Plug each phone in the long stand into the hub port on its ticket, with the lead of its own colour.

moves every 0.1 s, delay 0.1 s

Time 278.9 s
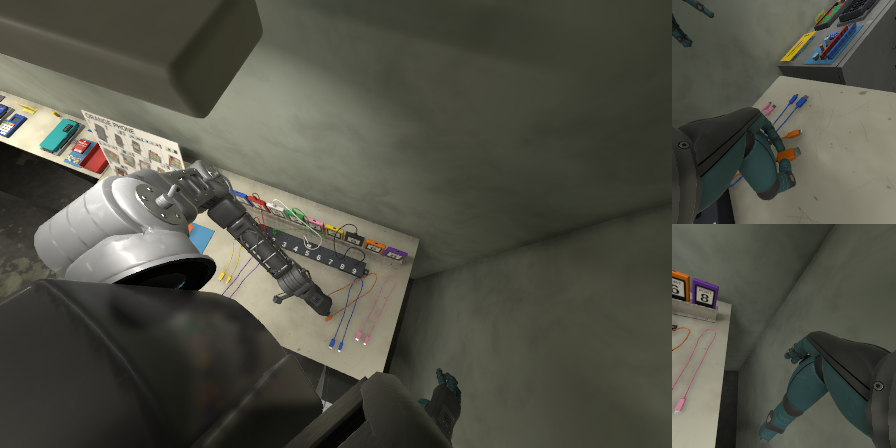C572 R557680197499600499581501559096t515488623i521606624m504606625r487607622e474618119 L484730249505599509424498565004t518467606i519441609m507455562r490457556e412629314

L497484515517494489500t500486492i502516490
L498485516516494489500
L498487517516494489500
L498489519516494489500
L499490519516494490500
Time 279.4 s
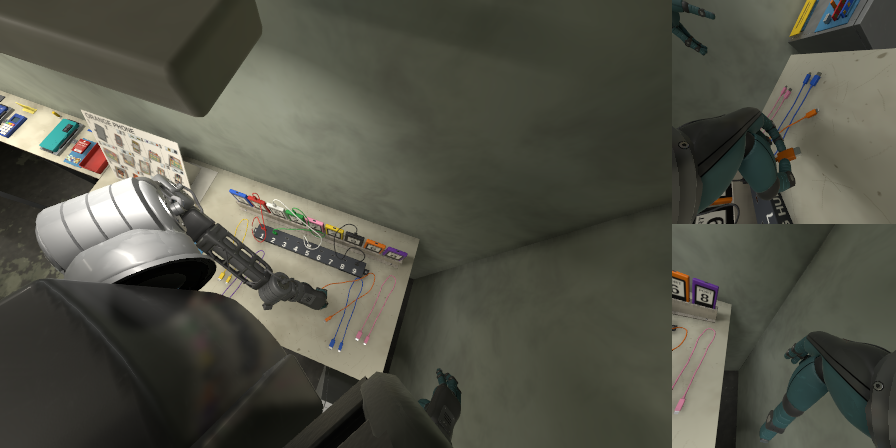C572 R557680197499600499581501559096t515488623i521606624m504606625r487607622e474618119 L483723259521590538417496555004t518467606i520441609m507455562r490457556e396627304

L499492521516494490500
L499493522517494489500
L498495523517494489500t501488494i502514491e495501490
L499496523516494489500t501487493i502516490
L501498524516495490500t501491495i503512492r500499499
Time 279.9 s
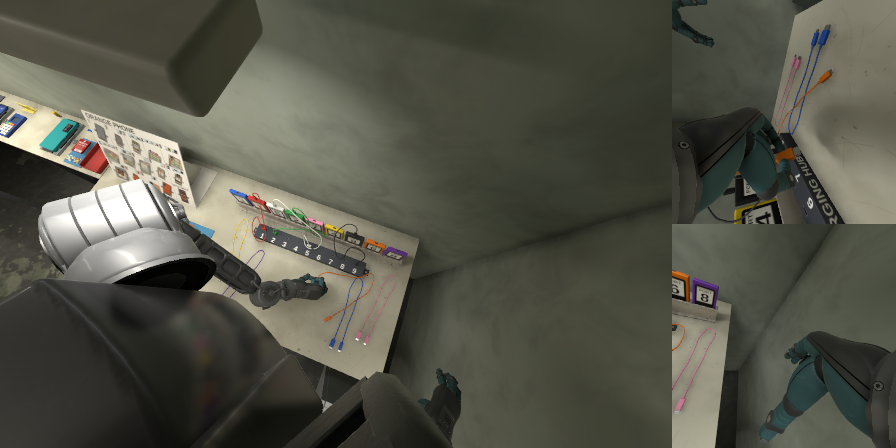C572 R557680197499600499581501559096t515488623i521606624m504606625r487607622e474618119 L483719271530571563410499544004t518467607i518441609m507455562r490457556e392626298

L501500524516494490500t500495497i502508495
L501502525517494490500
L501504525516494489500
L501506525516494490500
L502508525516494490500
